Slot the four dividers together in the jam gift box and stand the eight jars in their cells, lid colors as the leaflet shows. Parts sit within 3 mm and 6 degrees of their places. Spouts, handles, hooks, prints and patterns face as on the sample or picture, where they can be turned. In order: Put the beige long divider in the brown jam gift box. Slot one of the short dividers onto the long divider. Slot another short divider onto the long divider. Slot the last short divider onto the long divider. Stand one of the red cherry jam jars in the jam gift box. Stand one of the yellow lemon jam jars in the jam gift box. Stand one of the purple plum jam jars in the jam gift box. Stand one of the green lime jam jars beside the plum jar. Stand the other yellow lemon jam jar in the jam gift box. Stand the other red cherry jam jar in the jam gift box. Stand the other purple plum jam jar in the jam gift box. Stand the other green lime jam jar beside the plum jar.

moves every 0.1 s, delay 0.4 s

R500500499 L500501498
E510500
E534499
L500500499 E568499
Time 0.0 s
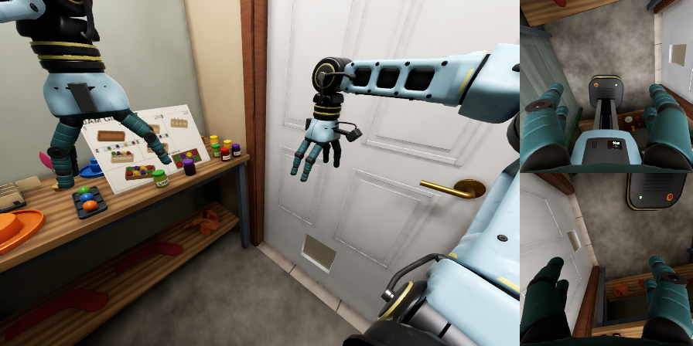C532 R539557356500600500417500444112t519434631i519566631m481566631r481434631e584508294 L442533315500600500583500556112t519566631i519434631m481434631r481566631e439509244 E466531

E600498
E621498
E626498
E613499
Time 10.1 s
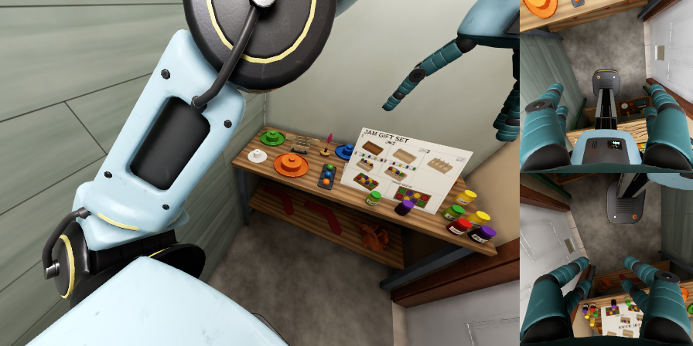C546 R579552234500600500423500564045t519469631i519530631m481530631r481470631e582505159 L569528312500600500577500436112t519566631i519434631m481434631r481566631e501504295 E540545

B530499489
B534499487
B538499486
B541498485
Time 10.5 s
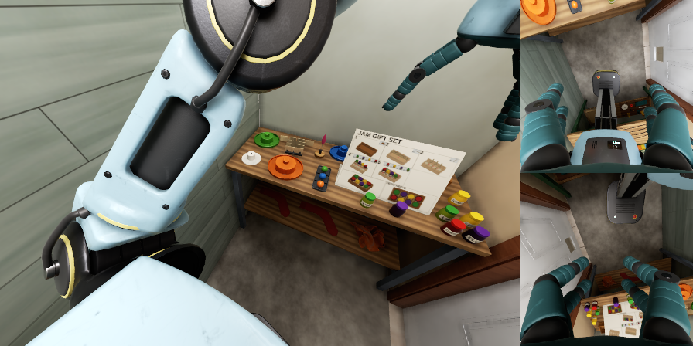C546 R579552234500600500423500564045t519469631i519530631m481530631r481470631e581505158 L569528312500600500577500436112t519566631i519434631m481434631r481566631e501504295 E540545

B544498483
B548497482
B551497481
B553497480
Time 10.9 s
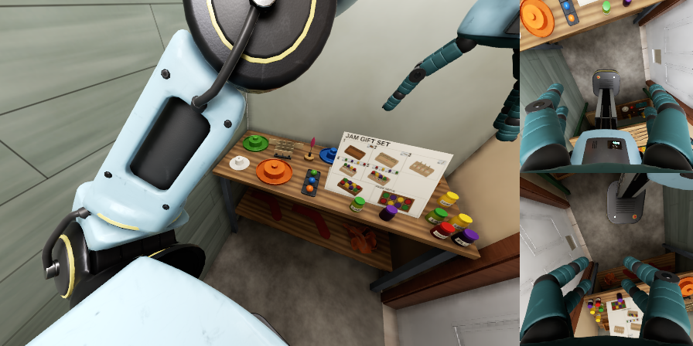C546 R579552234500600500423500564045t519469631i519530631m481530631r481470631e581505158 L569528312500600500577500436112t519566631i519434631m481434631r481566631e501504294 E540545

B555498479
B557498478
B559497478
B560497478
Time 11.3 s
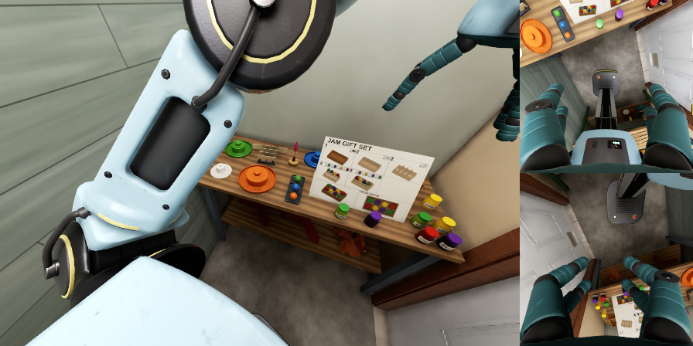C546 R579552234500600500423500564045t519469631i519530631m481530631r481470631e581505158 L569528312500600500577500436112t519566631i519434631m481434631r481566631e501504294 E540545

B561497477
B561497476
B561496477
B561497477
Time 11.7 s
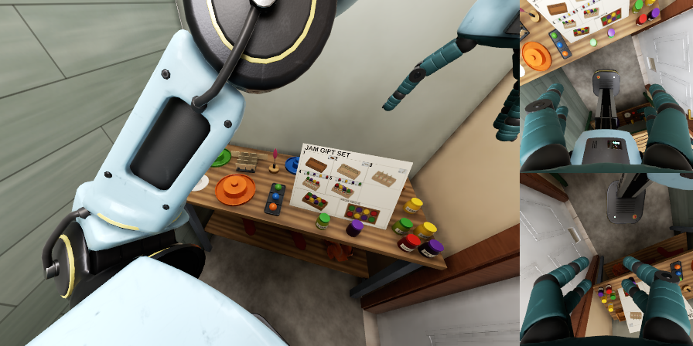C546 R579552234500600500423500564045t519469631i519530631m481530631r481470631e581505158 L569528312500600500577500436112t519566631i519434631m481434631r481566631e501504294 E540545

B561497477
B560497477
B559497478
B558497478
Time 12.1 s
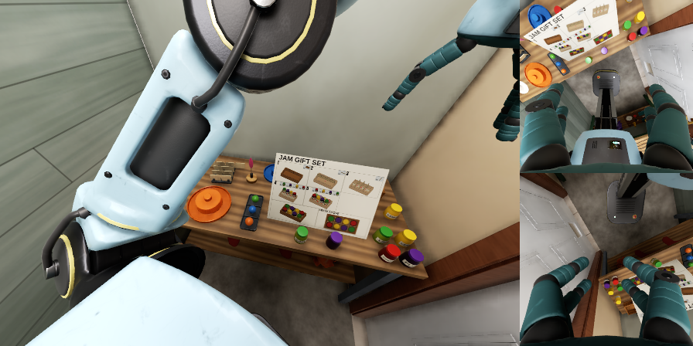C546 R579552234500600500423500564045t519469631i519530631m481530631r481470631e581505158 L569528312500600500577500436112t519566631i519434631m481434631r481566631e501504294 E540545

B556497479
B553497480
B551498481
B548498482
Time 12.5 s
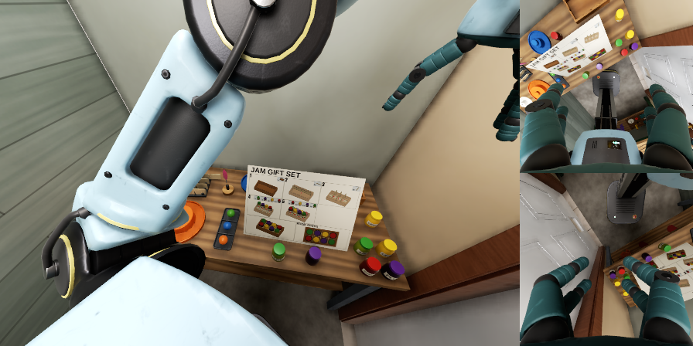C546 R579552234500600500423500564045t519469631i519530631m481530631r481470631e581505158 L568528312500600500577500436112t519566631i519434631m481434631r481566631e500504294 E540545

B545498483
B542498484
B538498486
B534498487
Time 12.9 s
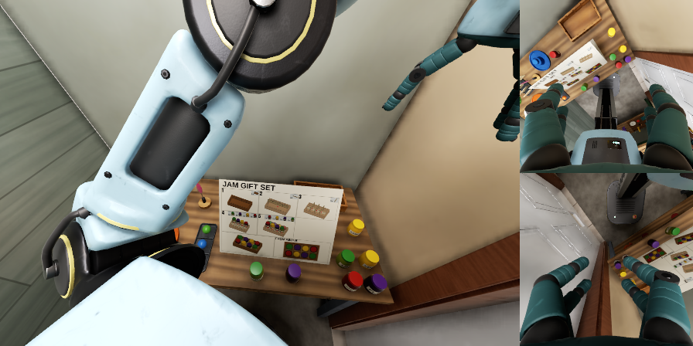C546 R579552234500600500423500564045t519469631i519530631m481530631r481470631e581505158 L568528311500600500577500436112t519566631i519434631m481434631r481566631e500504294 E540545

B530499489
B527499490
B522499492
B518499493
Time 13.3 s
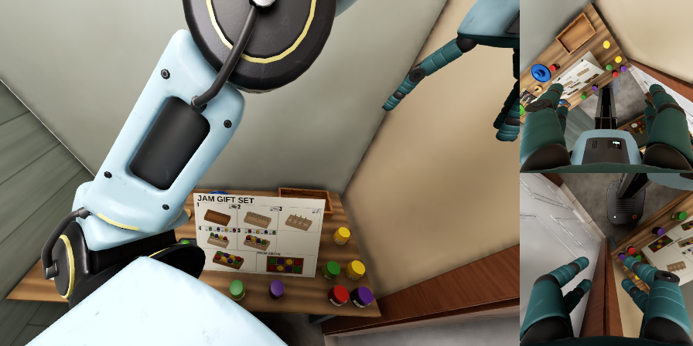C546 R579552234500600500423500564045t519469631i519530631m481530631r481470631e581505157 L568528311500600500577500436112t519566631i519434631m481434631r481566631e500504294 E540545

B513500495
B508500497
B504500499
hold
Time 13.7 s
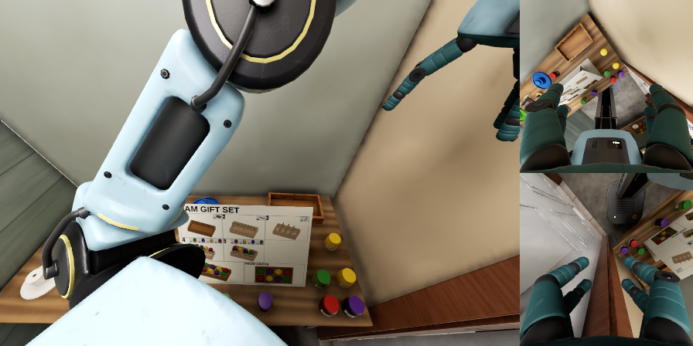C546 R579552234500600500423500564045t519469631i519530631m481530631r481470631e581505157 L568528311500600500577500436112t519566631i519434631m481434631r481566631e500504294 E540545

hold
hold
hold
L498502502500499500500
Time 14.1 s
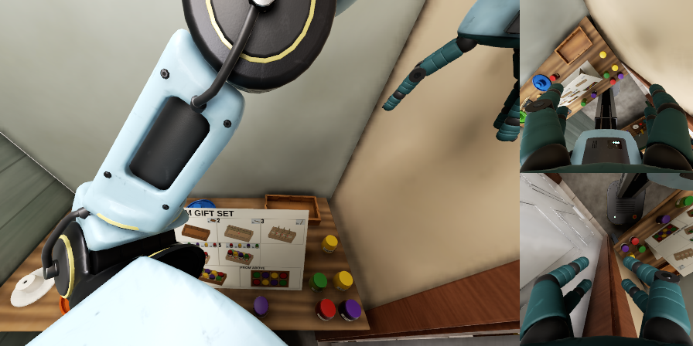C546 R579552234500600500423500564045t519469631i519530631m481530631r481470631e581506158 L568528311500600500577500436112t519566631i519434631m481434631r481566631e500504294 E540545

L496507507500495501500
L493515516500488502500
L489526527500479504500
L483539538500470507500e488505526
L475552548500463509500e483509536
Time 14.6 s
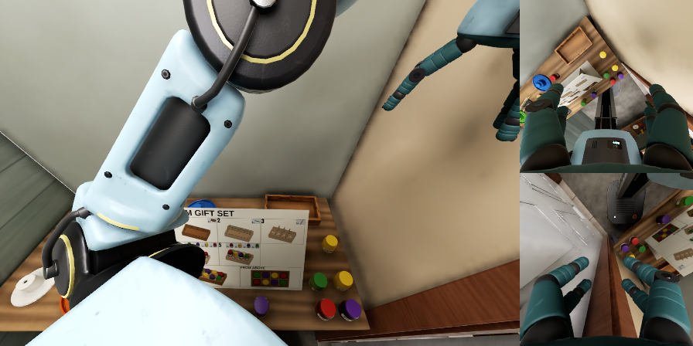C546 R579552234500600500423500564045t519469631i519530631m481530631r481470631e581505158 L568528312500600500577500437112t519566631i519434631m481434631r481566631e500504295 E540545

L464564554500457510500e475513546
L453571556499454511500e466518552
L443574553497455511500e456524556
L436572546496458509500e447530558
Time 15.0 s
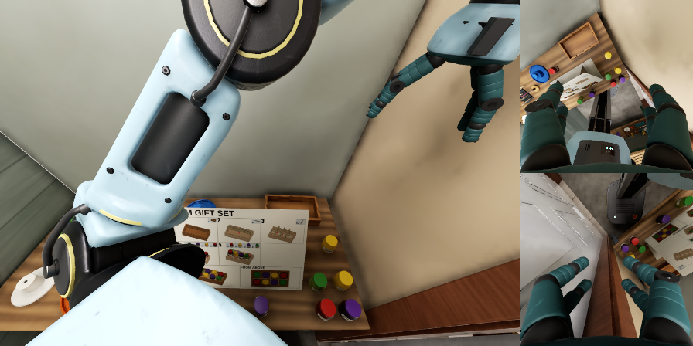C546 R579552234500600500423500564045t519469631i519530631m481530631r481470631e581506158 L565537321494600499590505458112t519566631i519434631m481434631r481566631e497505302 E540545

L432570538496460508500e439536555
L430567531497461506500e432543549
L428566524498461505500e427548540
L427563518500460504500e422553530
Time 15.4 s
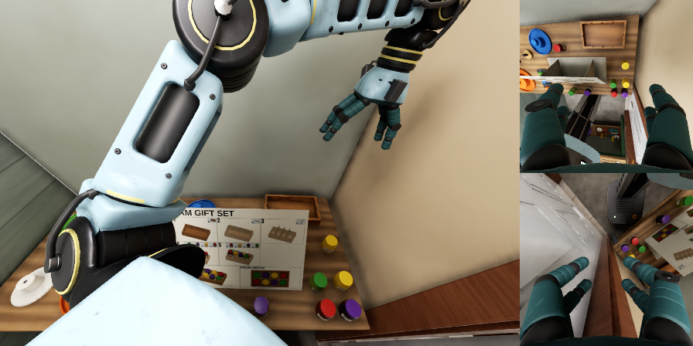C546 R579552234500600500423500564045t519469631i519530631m481530631r481470631e581506158 L550560339485598491598516507112t519566631i519434631m481434631r481566631e484512320 E540545

L427559512501459503500e420553518
L427553508503459502500e418551505
L429547504506459501500e420547493
L432539502508460501500e422544482
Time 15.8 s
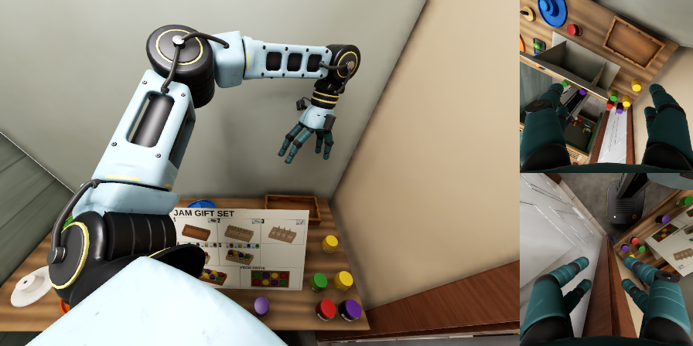C546 R579552234500600500423500564045t519469631i519530631m481530631r481470631e581506158 L527582349485597480585523548112t519566631i519434631m481434631r481566631e460527334 E540545

L435531501509461500500e429538474
L438524500510463500500e436531467
L442518500510466501500
L448513499510470502500
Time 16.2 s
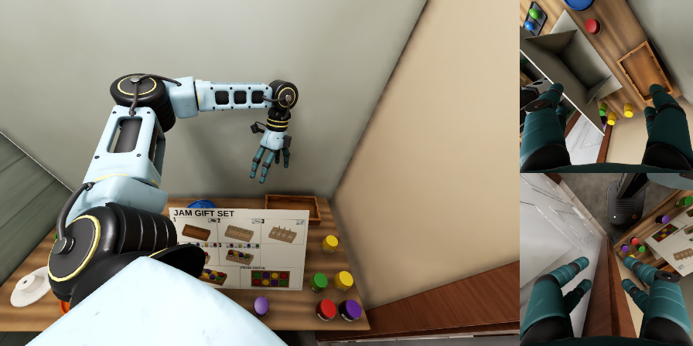C546 R579552234500600500423500564045t519469631i519530631m481530631r481470631e581506157 L507598351492597478559522578112t519566631i519434631m481434631r481566631e440540336 E540545

L456509498510474502500
L463506498509478502500
L472504498507483501500e478506477
L481502498504489501500e486502484
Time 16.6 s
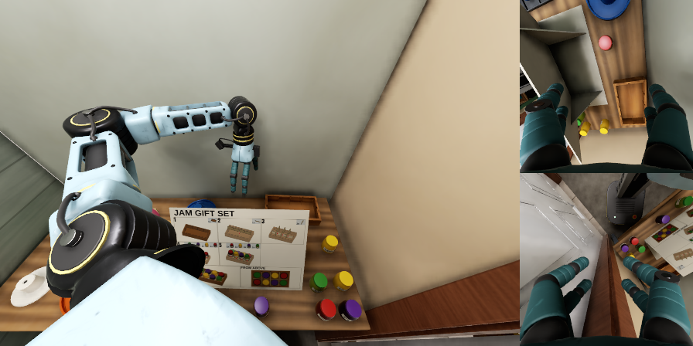C546 R579552234500600500423500564045t519469631i519530631m481530631r481470631e581505158 L484607352500599489516511598112t519566631i519434631m481434631r481566631e414552323 E540545

L489502499502494501500e492500491
Le497499497
hold
hold
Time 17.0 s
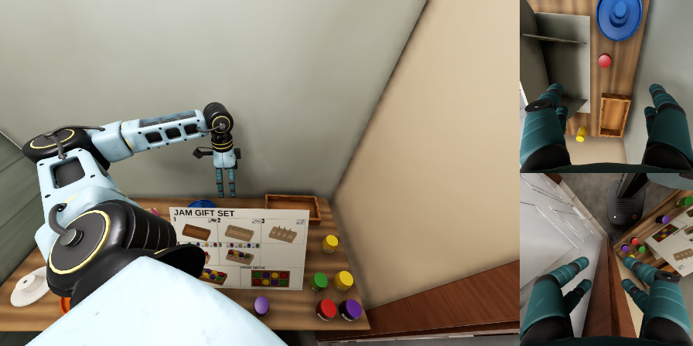C546 R579552234500600500423500564045t519469631i519530631m481530631r481470631e581505158 L472609352501600499492501600112t519566631i519434631m481434631r481566631e405556314 E540545

hold
hold
hold
hold
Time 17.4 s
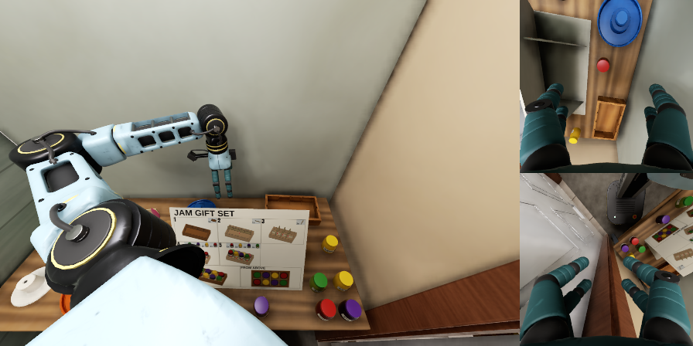C546 R579552234500600500423500564045t519469631i519530631m481530631r481470631e581505158 L470610352500600500488500599112t519566631i519434631m481434631r481566631e405555313 E540545

L500501498
hold
hold
L500501499
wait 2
L487503500t500492500i500508500m500508500r500492500
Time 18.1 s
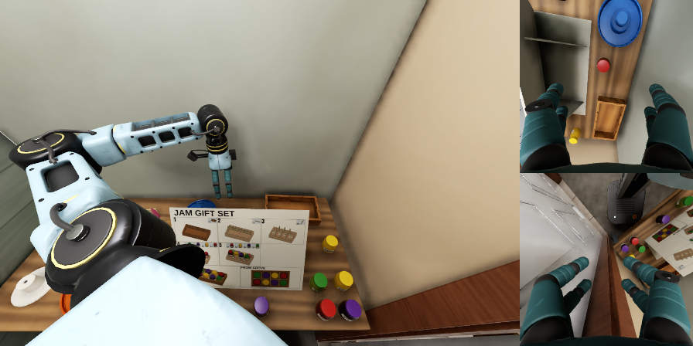C546 R579552234500600500423500564045t519469631i519530631m481530631r481470631e581505158 L470610352500600500488500599112t519566631i519434631m481434631r481566631e405555313 E540545

L472506501t500488500i500512500m500512500r500488500
L452509502t500488500i500512500m500512500r500488500
L437511503t500489500i500511500m500511500r500489500
L426513504t500489500i500511500m500511500r500489500
L421514504t500489500i500511500m500511500r500489500e478506449
L419515504t500489500i500511500m500511500r500489500e484507454
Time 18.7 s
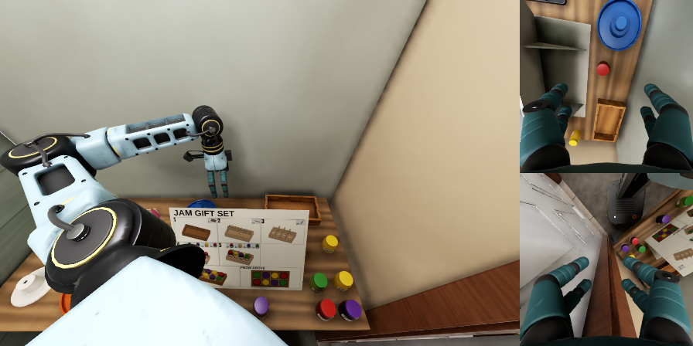C546 R579552234500600500423500564045t519469631i519530631m481530631r481470631e581505158 L463611352500600500488500599095t519555631i519444631m481444631r481556631e401556308 E540545

L418515504t500489500i500511500m500511500r500489500
L418515504t500489500i500511500m500511500r500489500
L418516503t500488500i500511500m500511500r500489500e494502471
L418517503t500488500i500512500m500512500r500488500e496501478
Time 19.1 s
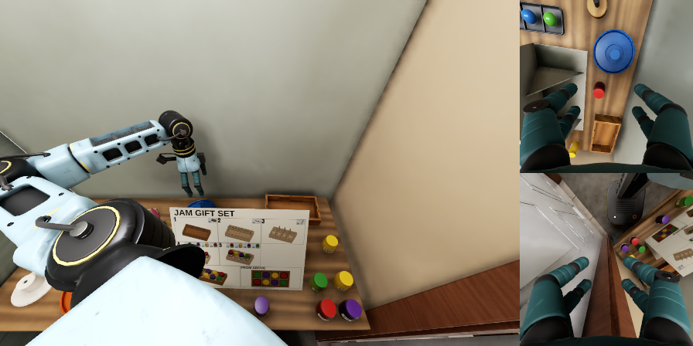C546 R579552234500600500423500564045t519469631i519530631m481530631r481470631e581505158 L439615354501600500488500599070t519542631i519456631m481456631r481544631e394558292 E540545

L419518503t500487500i500512500m500512500r500488500e498503486
L420521502t500487500i500513500m500513500r500487500e499502491
L421524501t500494499i500513499m500513499r500487499e500504500
L423530500t500495499i500506499m500506499r500494499e502506503
